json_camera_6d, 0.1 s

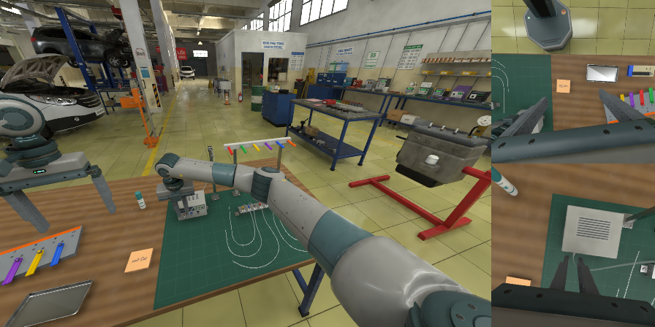R -272 213 733, -4 79 61, 96 -14 25, 22. L -430 137 437, 0 87 49, -90 22 -38, 128. Camera 620, 0 -87 -49
{"right": {"position": [-0.272, 0.213, 0.733], "rotation": [-0.284, -0.591, 0.755, 0.958, -0.139, 0.252], "gripper": 0.022}, "left": {"position": [-0.430, 0.137, 0.437], "rotation": [0.439, 0.442, -0.782, -0.898, 0.215, -0.383], "gripper": 0.128}}

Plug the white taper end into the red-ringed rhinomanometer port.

{"right": {"position": [-0.266, 0.190, 0.698], "rotation": [-0.284, -0.588, 0.757, 0.958, -0.140, 0.251], "gripper": 0.022}, "left": {"position": [-0.430, 0.137, 0.437], "rotation": [0.439, 0.443, -0.781, -0.898, 0.214, -0.384], "gripper": 0.128}}
